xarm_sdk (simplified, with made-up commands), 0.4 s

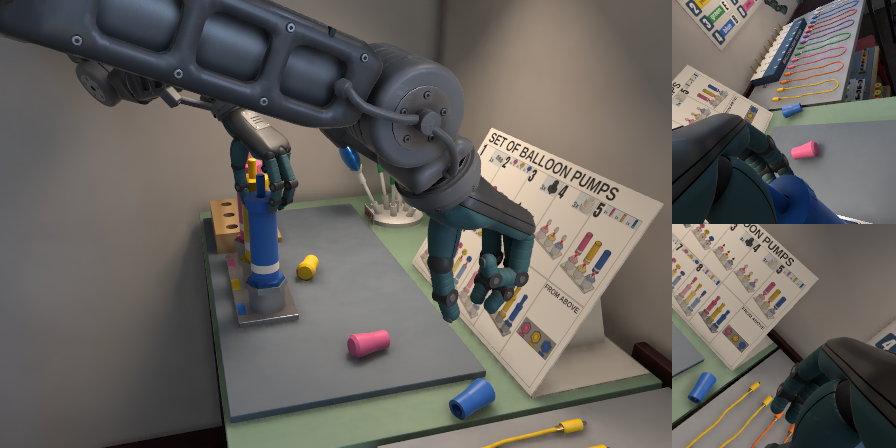R 523 -490 1010, -1 0 -100, 96 27 -1, 26, tips 15 26 125, 24 67 126, 6 68 125, -10 40 66. L 397 -62 973, 0 0 -100, -65 76 0, 45, tips 15 -15 125, 24 -75 125, 6 -75 125, -10 -41 58. Base. Camera 280 -912 1285, 25 89 -38, 96 -27 -1
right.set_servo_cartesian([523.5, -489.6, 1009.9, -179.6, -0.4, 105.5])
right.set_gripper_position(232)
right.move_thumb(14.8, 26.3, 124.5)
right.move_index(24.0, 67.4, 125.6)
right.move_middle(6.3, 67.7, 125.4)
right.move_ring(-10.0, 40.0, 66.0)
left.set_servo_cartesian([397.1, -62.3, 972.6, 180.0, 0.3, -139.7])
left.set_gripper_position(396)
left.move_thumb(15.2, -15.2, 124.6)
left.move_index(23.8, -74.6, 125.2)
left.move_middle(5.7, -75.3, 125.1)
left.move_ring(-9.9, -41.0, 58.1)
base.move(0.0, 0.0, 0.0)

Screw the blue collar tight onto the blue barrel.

right.set_servo_cartesian([523.5, -490.1, 1010.1, -179.6, -0.4, 105.5])
right.move_thumb(14.8, 26.4, 124.5)
right.move_index(23.6, 67.6, 125.6)
right.move_middle(6.3, 68.1, 125.5)
right.move_ring(-10.0, 40.0, 66.1)
left.set_servo_cartesian([396.9, -62.8, 971.8, 179.8, 0.2, -191.3])
left.set_gripper_position(266)
left.move_thumb(16.0, -35.2, 121.4)
left.move_index(22.8, -64.9, 123.7)
left.move_middle(5.5, -65.5, 123.0)
left.move_ring(-9.9, -42.3, 56.0)
base.move(0.1, 0.1, 0.0)
